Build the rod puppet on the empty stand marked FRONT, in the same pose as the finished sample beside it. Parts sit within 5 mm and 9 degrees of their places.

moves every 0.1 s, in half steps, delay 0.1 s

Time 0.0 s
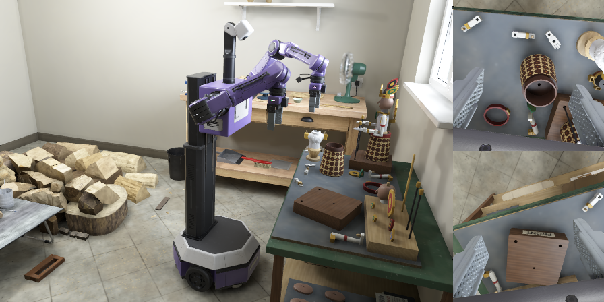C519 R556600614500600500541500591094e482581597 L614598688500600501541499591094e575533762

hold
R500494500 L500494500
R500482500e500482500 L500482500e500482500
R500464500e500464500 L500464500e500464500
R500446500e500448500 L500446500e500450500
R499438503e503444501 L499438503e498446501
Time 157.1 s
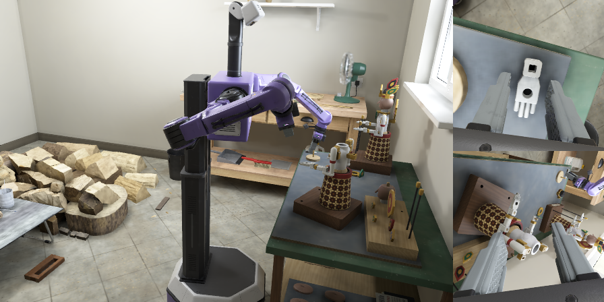C519 R556579541529563572486429569050e469582525 L634679760475597506524500597040e581576753

hold
L500500500500500500460
hold
hold
hold
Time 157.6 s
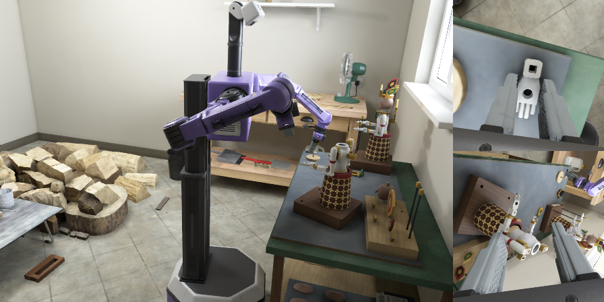C519 R556579541529563572486429569050e469582525 L634679760475597506524500597023e581576753

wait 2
L500472500
L500444494497506499500
L496420472493524498500
L491414444486546496500e462448537
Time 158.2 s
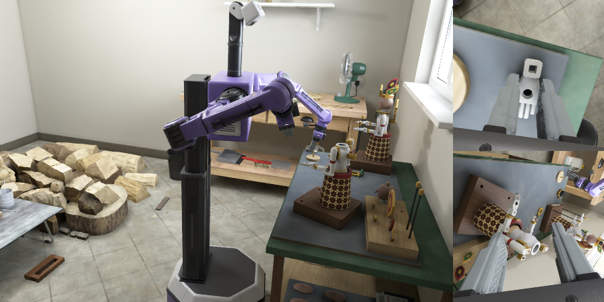C519 R556579541529563572486429569050e469582525 L635675760475597506524500597023e579573755

L487420422479568495500e456458539
L488432413475582494500e459472534
L488446413474592492500e465482527
L488456419475594490500e472492523
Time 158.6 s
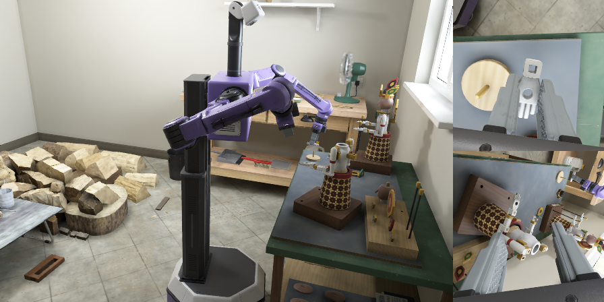C519 R556579541529563572486429569050e469582525 L633662749480598504556508582023e573565761

L490462423477594489500e473496520
L489464427479594488500e478498516
L492466431482594485500e478504516
L493468432482594485500
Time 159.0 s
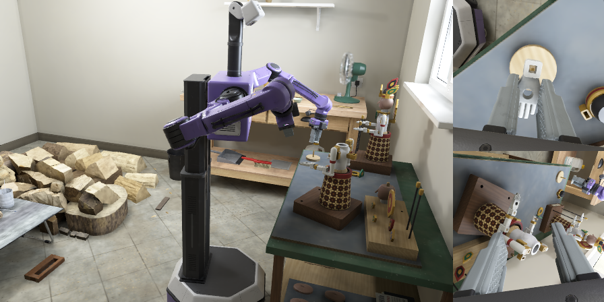C519 R556579541529563572486429569050e469582525 L631654735487599499592513537023e568564765

L492472435484596485500
L492472435486596484500
L492472435489596481500
L492472435491594480500
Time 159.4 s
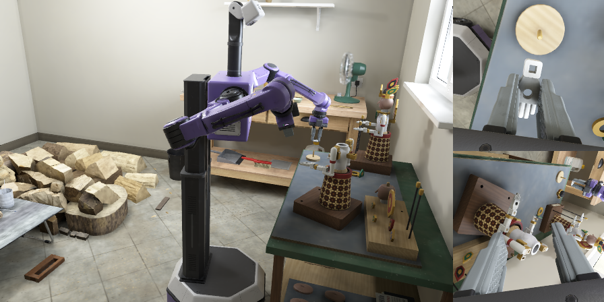C519 R556579541529563572486429569050e469582525 L629649723494600495598505479023e565565767

L490474436493594479500
L492472435493594479500
L492472435495596479500e497506503
L491472433496596476500
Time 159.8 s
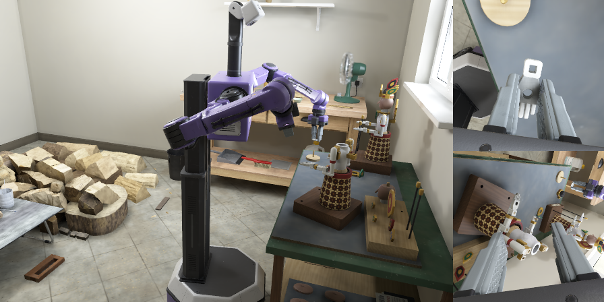C519 R556579541529563572486429569050e469582525 L628644712502600491571492430023e564564767

L491474433500594475500
L492472429501594474500
L490470425503594473500
L488468419503594473500
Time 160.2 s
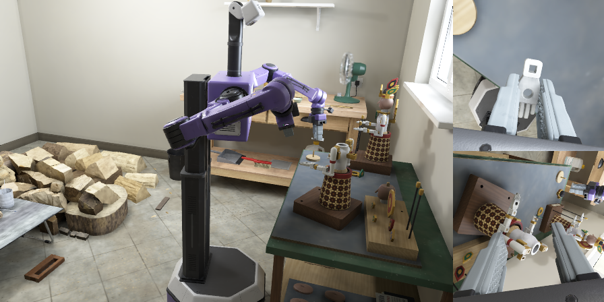C519 R556579541529563572486429569050e469582525 L626640700510599486519485403023e565565767

L486466412505594473500e525492481
L486462401506590470500e533490473
L481456381507582472500e550482455
L477448364508570476500e564470435
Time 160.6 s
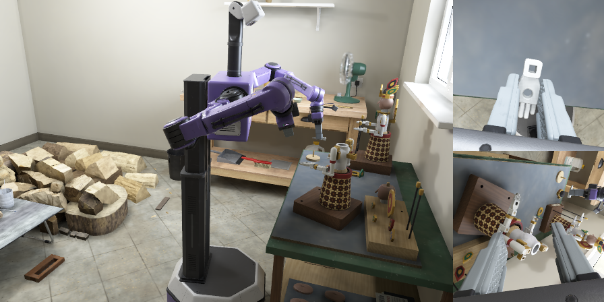C519 R556579541529563572486429569050e469582525 L624634685517597482462489408023e569563763

L474444350505546485500e575458412
L472444342e575450395
L471446341499506498500e570448380
L471450341e559450369
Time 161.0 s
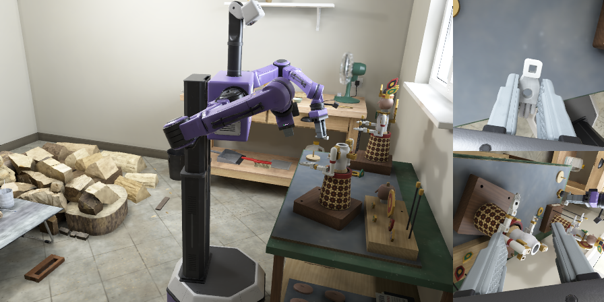C519 R556579541529563571486429569050e469581525 L620625660521596480434499425023e581556749

L471450341e548454360
L470456339e536460356
L472464342e525470355
L472476351e516484361
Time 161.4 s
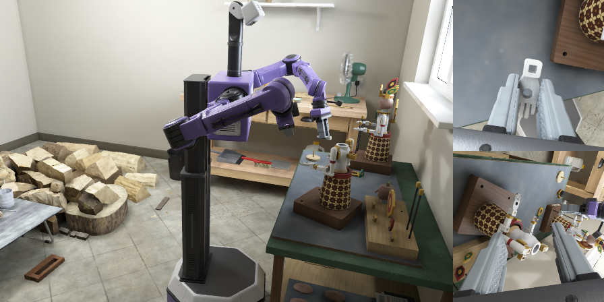C519 R556579541529563571486429569050e469582525 L615616633521596480433499426023e591548725

L479500380
L484524412
L494540453
L500542481
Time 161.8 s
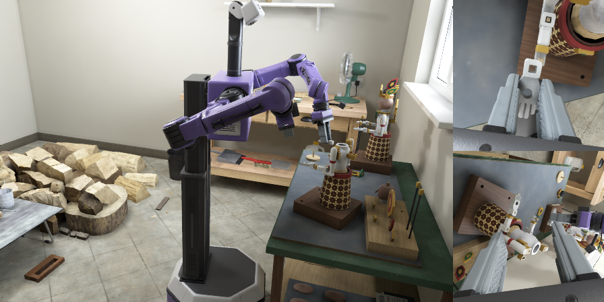C519 R556579541529563572486429569050e469581525 L611614612521596480433499426023e593546704

L502530499
hold
L501504502
hold
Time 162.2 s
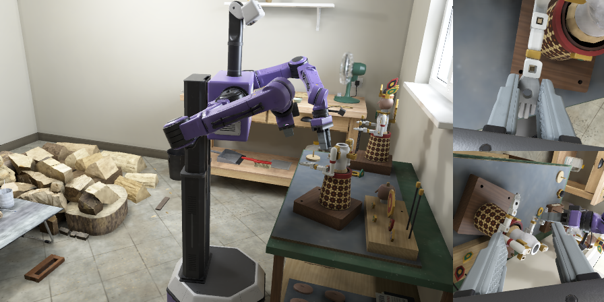C519 R556579541529563572486429569050e469581525 L611621608521595479434498425023e593549701

hold
L498508501
L496516501
L496524501499502503500
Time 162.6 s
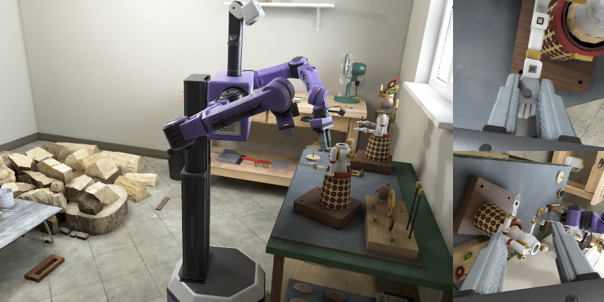C519 R556579541529563572486429569050e469581525 L611621608521595479434498425023e593549701

L498522501
L500516500
hold
hold
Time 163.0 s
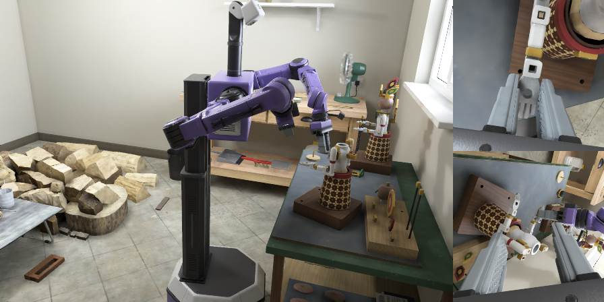C519 R556579541529563572486429569050e469581525 L610625608520596478433497426023e594550701

hold
L500508500
L500514500e503512497
L500514500e503512497
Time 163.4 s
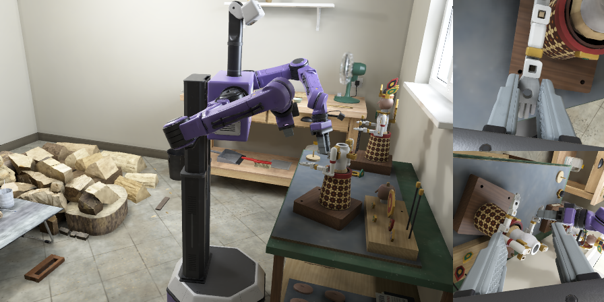C519 R556579541529563572486429569050e469581525 L610626608520596478433497426023e594551701

L500508500500500500513e502508499
Le500502500
hold
hold
hold
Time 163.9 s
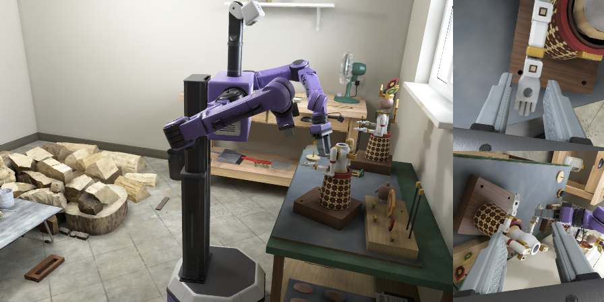C519 R556579541529563572486429569050e469582525 L610627607520596478433497426036e594552700

hold
R529504498494496496500 L496478506
R562510495487490488500 L489456512500498500500
R602518489474476475500 L486430520498494501500
R629522486460466465500 L486418533493488505500e486456550
